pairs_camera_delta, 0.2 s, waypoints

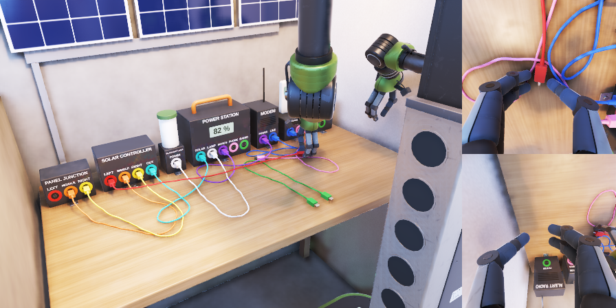R 495 -135 1192, -4 82 58, -88 24 -41, 30, tips 0 -24 145, 12 23 147, -12 23 146. L 264 -12 1260, 2 90 45, -26 -42 87, 25, tips 0 22 146, 12 -21 147, -12 -21 146. Base. Camera 584, -4 -89 -45

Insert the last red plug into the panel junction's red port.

R: position x=+0 y=+0 z=+0 rotation rx=+0.0 ry=+0.0 rz=-0.1 grip=-1 thumb thumb_x=+0 thumb_y=+0 thumb_z=+0 index index_x=+0 index_y=+0 index_z=+0 middle middle_x=+0 middle_y=+0 middle_z=+0 | L: position x=-15 y=+4 z=-3 grip=+1 thumb thumb_x=+0 thumb_y=+1 thumb_z=+0 index index_x=+0 index_y=+0 index_z=+0 middle middle_x=+0 middle_y=+0 middle_z=+0 | base forward=+0 left=+0 turn_left=+0.0
